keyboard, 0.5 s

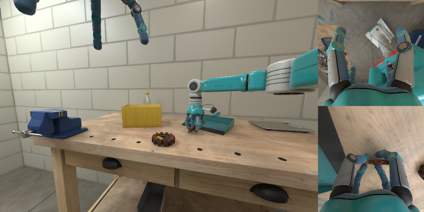R 184 179 531, -1 100 0, -100 -1 5, 23, tips 0 -14 123, 23 0 123, 0 22 123, -23 0 123. L -90 -102 172, 0 100 0, 85 0 52, 126, tips 0 73 123, 73 0 123, 0 -73 123, -73 0 123. Camera 202, 0 12 99, 100 0 0

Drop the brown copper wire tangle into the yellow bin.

R> r2 x11 thumb 0 7 -2 index 2 0 -1 middle 0 1 -2 ring -2 0 -1
